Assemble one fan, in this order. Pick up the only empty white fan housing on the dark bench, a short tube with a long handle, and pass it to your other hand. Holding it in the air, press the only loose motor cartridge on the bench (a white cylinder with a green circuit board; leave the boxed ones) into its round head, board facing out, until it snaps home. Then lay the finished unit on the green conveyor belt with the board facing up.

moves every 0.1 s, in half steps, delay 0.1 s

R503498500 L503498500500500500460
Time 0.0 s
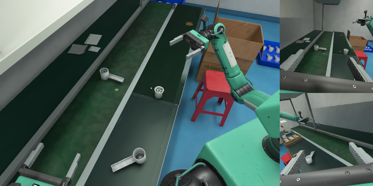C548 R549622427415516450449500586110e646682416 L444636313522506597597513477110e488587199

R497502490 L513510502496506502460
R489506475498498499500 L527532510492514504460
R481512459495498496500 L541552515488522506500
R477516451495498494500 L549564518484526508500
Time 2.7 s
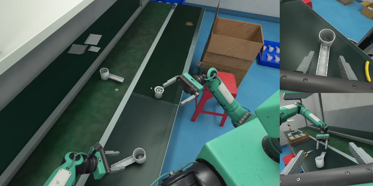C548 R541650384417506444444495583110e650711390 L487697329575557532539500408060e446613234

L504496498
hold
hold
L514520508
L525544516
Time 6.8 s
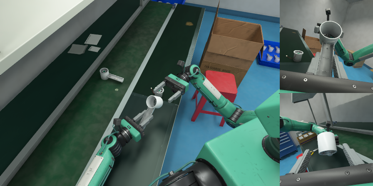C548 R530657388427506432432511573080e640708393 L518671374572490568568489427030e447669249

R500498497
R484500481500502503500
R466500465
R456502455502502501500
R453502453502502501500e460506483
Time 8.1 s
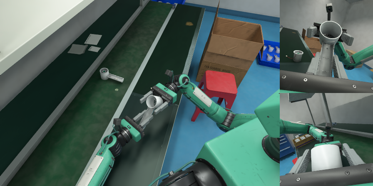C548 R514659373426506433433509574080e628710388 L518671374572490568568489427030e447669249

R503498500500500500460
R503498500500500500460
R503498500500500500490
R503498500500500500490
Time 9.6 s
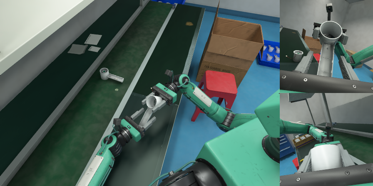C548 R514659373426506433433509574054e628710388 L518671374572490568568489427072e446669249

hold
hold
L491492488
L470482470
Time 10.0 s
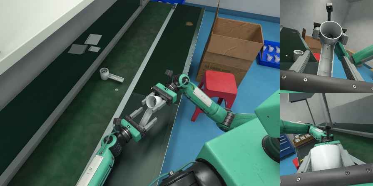C548 R514659373426506433433509574054e628710388 L517671374572491568568489427080e446668248

L453466473495494496500
L452450497488484493500
R512496504502502501500 L465450527482482491500
R525494513500506503500 L484466548482484494500
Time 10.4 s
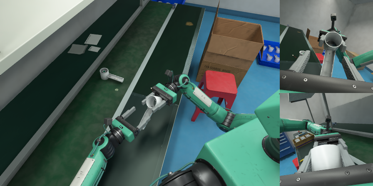C548 R515658373426506433434509574054e628710388 L507663373566494575573480434080e444656243

R534492518500508503500 L498480560484488495500e483502554
R540492520500508503500 L504486562482490497500e481502563
R543488522499508504500 L506496559483494500500
R548488523499510504500 L510508557486498502500
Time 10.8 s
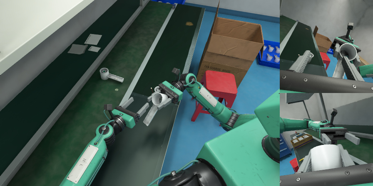C548 R522657378422504438438507578054e636712388 L508660386561502579576471442080e440655255

R549488524499510504500 L512514558486502505500e484490575
R559486531501512506500 L520522567485506507500e487492589
R573484539500516507500 L527534582482508511500e488486611
R586482546498520509500 L533546591481512516500e494480627
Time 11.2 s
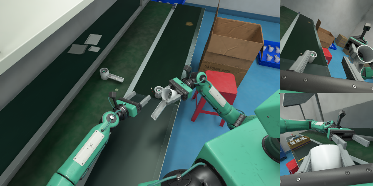C548 R535654385416501446446505584054e648713386 L512665401564514576575468442080e437653274

R589480548498520509500 L537552592483514520500
R587480547500518507500e568508478 L538556587485516524500
R588480545501518508500 L540558584484518528500
R588480545501518508500 L540554577485516531500
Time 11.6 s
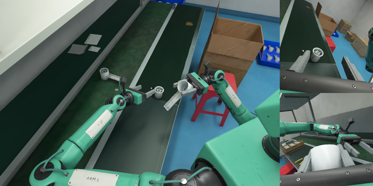C548 R553651395409496459459503591054e664715382 L520678420568534565573474437080e439649301

R588480545498520509500 L541548570485512534500
R586480546498520509500 L540538557487508535500
R584480544501518508500 L540528544488506536500
R578482542500516507500e540502470 L534516528491502536500
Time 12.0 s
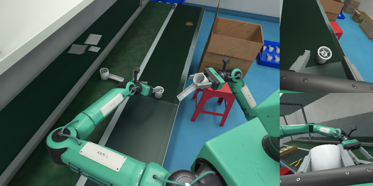C548 R572647405404490472472501596054e678714376 L528687433562556555573486433080e446638323

R570484536500516507500 L527508517494498532500e536416566
R558486530501514506500 L523502509495498526500e532428551
R547488524501510506500 L518498506495498521500e527448537
R531492515500506503500 L510498503498498513500e519466524
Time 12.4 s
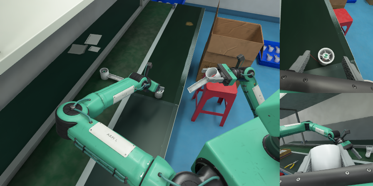C548 R585644412403486482482500598054e684714370 L533688436548569554575498434080e452623334

L503498500498498506500e511486513
R501496498500502500500
hold
hold
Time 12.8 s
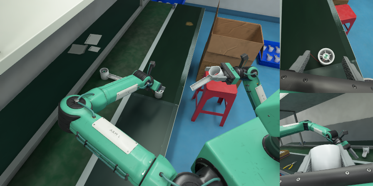C548 R587644413402486484484500599054e685714369 L533688436546571553576500435080e454621335

hold
hold
R497498498 L500498497
L498498496
hold
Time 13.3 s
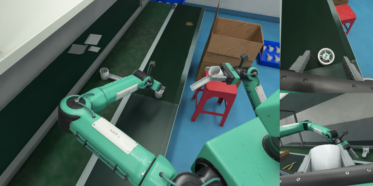C548 R586644413402486484483500599054e684714370 L533688436546571553576500435080e453621335

hold
L504502498
L511524505
L519546514
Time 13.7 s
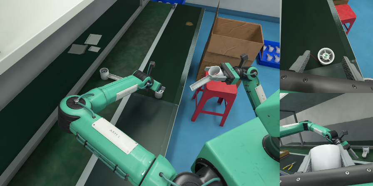C548 R586644413402486484484500599054e684714370 L534690436546571553576500435080e454622336

R500500497 L523554517500502500500
L521550515
L516540512
L511528508
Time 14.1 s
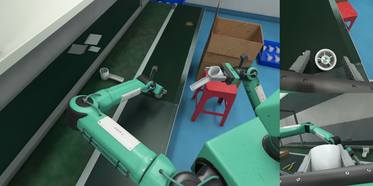C548 R586644413402486484484500599054e684714369 L538701440547571553575500434080e458629342

L506514502
hold
L500498497
hold
L500498497500500500460
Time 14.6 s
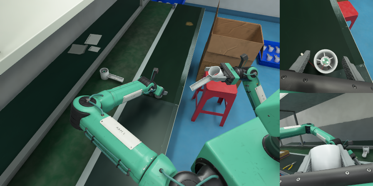C548 R586644413402486484484500599054e684714369 L539703441547571553575500434080e459630343

L500498497500500500460
L500498497500500500460
L501498498500500500490
L501494498500500500490
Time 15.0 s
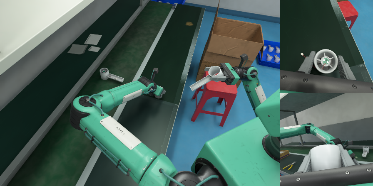C548 R586644413402486484484500599054e684714369 L539703441547571553575500434055e459630343

Re499500502 L501468498500500500490e498482499
L502440497e496470495
L509414494502502497500e494462491
L518404489502504494500
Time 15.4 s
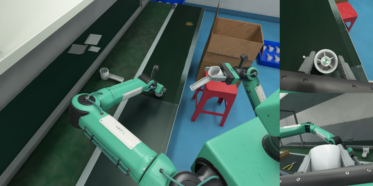C548 R586644413402486484483500599054e684714369 L540695441547571553575500434055e458624342

L532398484505506489500
L544402478505508486500
L552406473506510482500
L559408471507510480500
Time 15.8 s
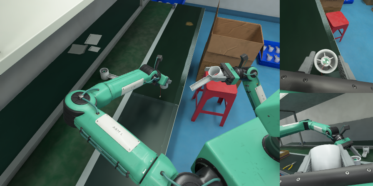C548 R586644413402486484483500599054e684715370 L547674437555565553572496431055e456619338

L561412471507510480500
L561410471507510480500e498490496
L560410469507512480500e502496501
L560408469507512480500e502502504
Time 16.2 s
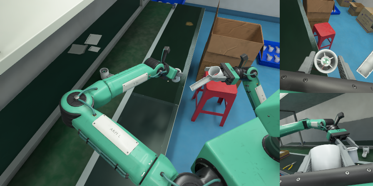C548 R586644413402486484483500599054e684715370 L559655431567554551565489425055e456616338

L560410469508510479500e504502505
L558410468508510479500e507498508
L558410468507512480500
L558408468507512480500
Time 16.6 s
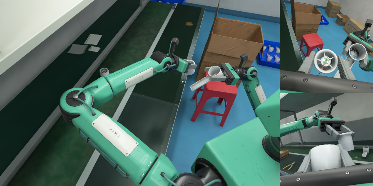C548 R586644413402486484484500599054e684715370 L572637425578541548557484420055e457615339

L558410468505510479500
L558408468507510478500
L555414469507510480500
L551420471506510482500
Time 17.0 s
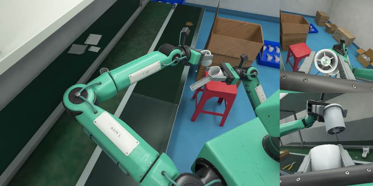C548 R586644413402486484484500599054e684715370 L584618419586527543548480415055e461613342

L547432473507508483500
L542450476506508485500
L527482483504506491500
L513510489502502494500
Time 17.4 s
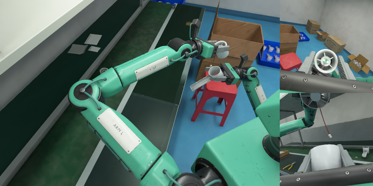C548 R586644413402486484484500599054e684715370 L594606414591516538541478411055e464614346

L502514494
hold
L500500497
hold
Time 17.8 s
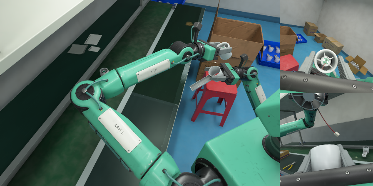C548 R586644413402486484484500599054e684715370 L595608413592514538540478411055e464615346

hold
hold
hold
hold
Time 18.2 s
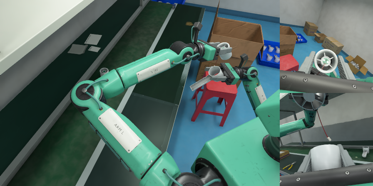C548 R586644413402486484484500599054e684715370 L595608413592514538540478411055e464615346

hold
hold
hold
hold
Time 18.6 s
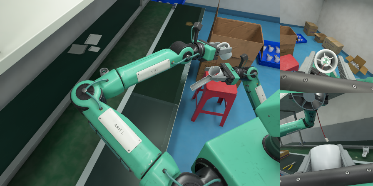C548 R586644413402486484484500599054e684715370 L595608413592514538540478411055e464615346

hold
hold
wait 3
L504510491501500496500
L507524488500500493500
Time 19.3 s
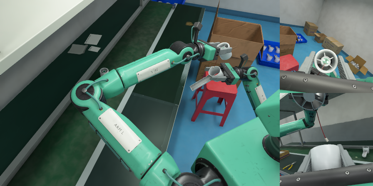C548 R586644413402486484484500599054e684714370 L595609413592513538540478411055e464615346

L504536488502500494500
L500538493
L501536496
L501530496
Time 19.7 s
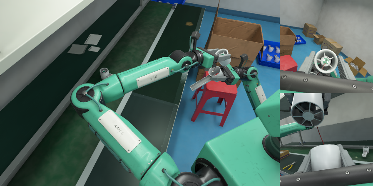C548 R586644413402486484484500599054e684715370 L596617412592510538539477411055e463619346

L501524496
L500516497
L498512499
L498512499
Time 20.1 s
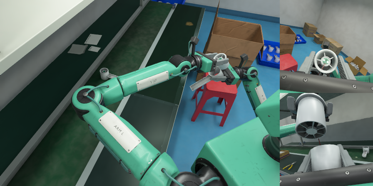C548 R586644413402486484484500599054e684715370 L596621412592510538539477411055e463622346

L500512497
L500512497
R499494494502496494500 L493506492502496494500
R498492489505494486500 L484498488505494486500
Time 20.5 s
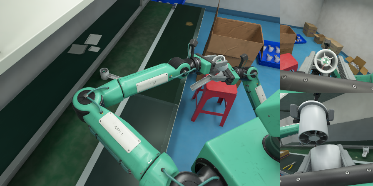C548 R586644413402487483482500598054e685714371 L595624412592509539540477411055e462623346

R496488485509492482500 L477490481507492480500
R496488482511490475500 L472488477511490475500
R497484480511488471500 L470488473512488474500
R498484479511486471500 L470492473511488471500
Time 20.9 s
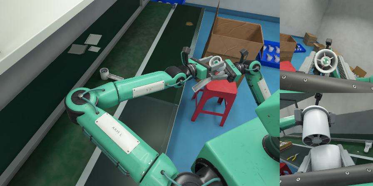C548 R586641410403505475475497597054e690704382 L589622408589491545542476413055e458617340

R499484482512486469500 L470494473512488469500
R499484482512488469500 L469496475512486469500e488550489
R499482482512488469500 L472496474512486469500e489550492
R500482480511486471500e491434560 L475498474512486469500
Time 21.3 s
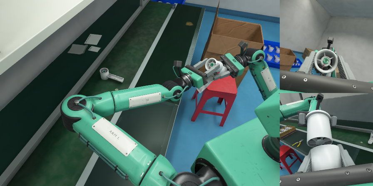C548 R585638406410529468465495594054e693690397 L583621403579468552545474415055e455626337

R501480481511486471500e482436561 L479498472512488469500
R501484481511488471500 L482502474512488469500
R500480483512488469500 L483498475512488469500
R500482483512488469500 L486498475511488471500
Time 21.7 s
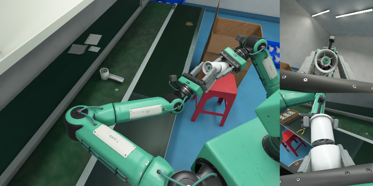C548 R585635403422550463456496590054e689676409 L579621399565447555547471417055e455641337

R502482484510488473500 L491496476512488474500e519558511
R501482486509490477500 L494494478511488475500e521546515
R501484488509490482500 L496494482508492479500e521540513
R500488490506492485500 L495494486506494485500e515534506
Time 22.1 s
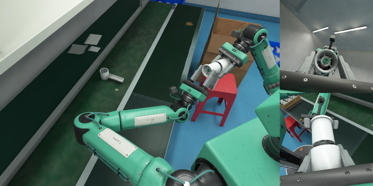C548 R586631400435566462448499585054e682665418 L577621394550433555548468418055e459651340

L497496490503496492500
R500496497502500497500 L498498496502498497500
hold
R500498497500500500500
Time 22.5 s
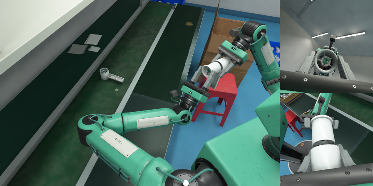C548 R586631400438569462447499585054e680663419 L576620394546430555548467418055e461654340

hold
hold
hold
R498498496
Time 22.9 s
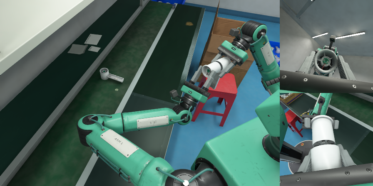C548 R585631400438569462447499585054e680663419 L576620394546430555548468418055e461654340

hold
hold
hold
L504500498497500500500
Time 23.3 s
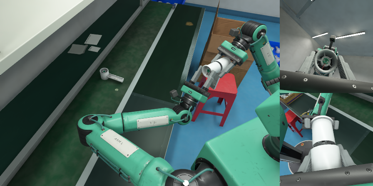C548 R585631400438569462447499585054e680663419 L576620394546430555548468418055e461654340

L509502502496498502500
L512500504496498502500
L512498504
L514498508
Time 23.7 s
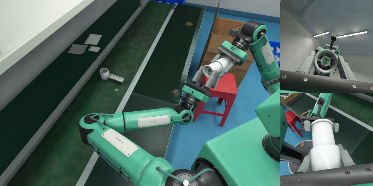C548 R585631400438569462447499585054e680663419 L579621395546432557549466420055e462654342

L516500509
L518498509
L518498509
L518498509e517498517
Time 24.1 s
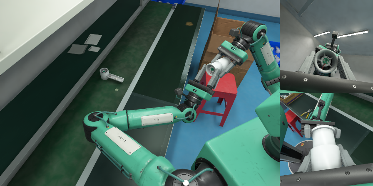C548 R585631400438569462447499585054e680663419 L582621397546432557549466420055e466655345

L518498509e517498517
L517498507e514496515
L514500505
L512500504
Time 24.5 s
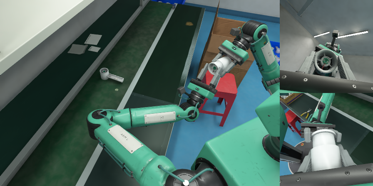C548 R586630400438569462447499585054e681663419 L585621399546431557549466420055e468655348

hold
hold
L512498507
L518498509
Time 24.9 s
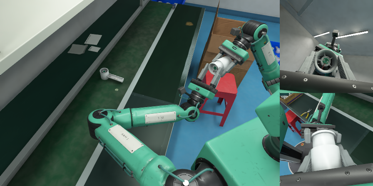C548 R586630400438569462447499585054e681663419 L585621399546431557549466420055e469656348

L520498510
L517498507
L514498505
L508498503
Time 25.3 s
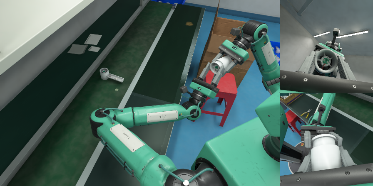C548 R586630400438569462447499585054e681663419 L587621400546431557549466420055e471656350

L498498496
L488498489
L490496490
hold
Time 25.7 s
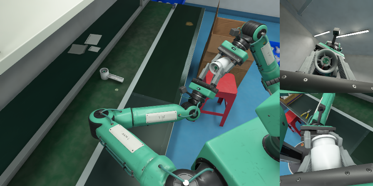C548 R585631399438569462447500585054e680663419 L586621399547432557549466420055e469656348

hold
hold
L496496495501500498510
L496496495501500498509
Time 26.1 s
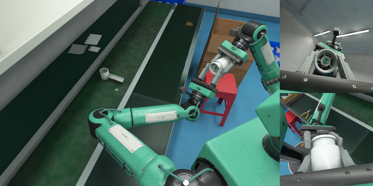C548 R585631400438569462447500585054e680663419 L586621399546433557549466420058e469656348

hold
hold
L494500495504502505500
L487500488508502516500e469466482
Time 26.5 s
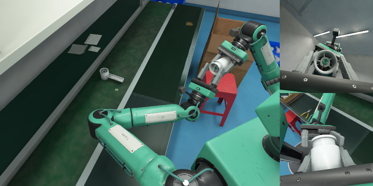C548 R585631400438569462447499585054e680663419 L585621399547432556549467419064e468655347

L482500484512502524500
L483500483514502528500
L488500486514504528500
L491498488514504528500
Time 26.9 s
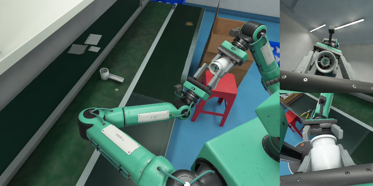C548 R585631400438569462447499585054e680663419 L582621396560437549552485416064e460646342

L495500494512502521500
L498500496
L500500497500500503500
hold
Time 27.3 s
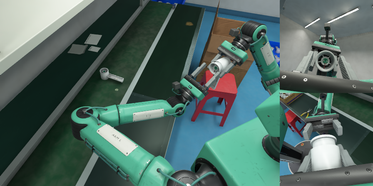C548 R585631400438569462447499585054e680663419 L581622396567441546553494415064e457641340

hold
L500498497500500500477
hold
hold
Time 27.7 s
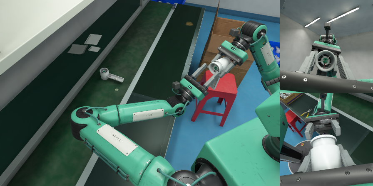C548 R585631400438569462447499585054e680663419 L581622396567442546553494415040e457641340

hold
L504498498
L512498504501498498500e514502515
L518498509500496497500e521502523
L522498511
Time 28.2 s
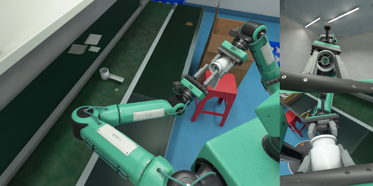C548 R585631400438569462447499585054e680663419 L583622397566441546554494416041e459641342

L523496512
L528496513
L531494515
L533494516
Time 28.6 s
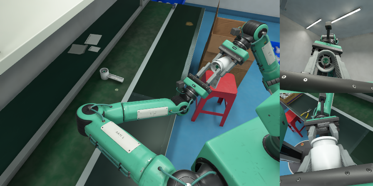C548 R587630401438569462447499585054e681663419 L586621399565440547555493417041e462643345

L533494516
L533498516498502503500
L529500511
L521502508
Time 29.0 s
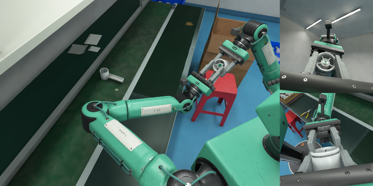C548 R587631401438568461447500585054e682663418 L590620402564439547555494416040e466643348

hold
hold
hold
L513502502
